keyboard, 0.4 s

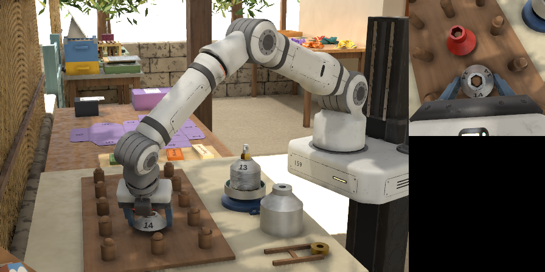R -125 490 1040, 4 87 49, 100 0 -7, 76. Camera 511, 0 27 96, 100 1 0

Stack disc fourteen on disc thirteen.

> d3 r20 w2 x10
